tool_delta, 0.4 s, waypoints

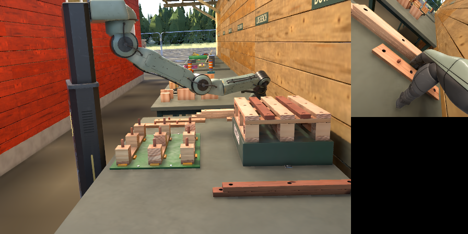R 423 435 1803, 0 100 0, 5 0 100, 115, tips 19 -13 148, 28 125 149, 5 126 150, -17 125 145. Base. Camera 459, -1 22 97, 100 5 0

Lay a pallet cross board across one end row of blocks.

R500500505500500500499i500498501m500499500r501499500 B500500500
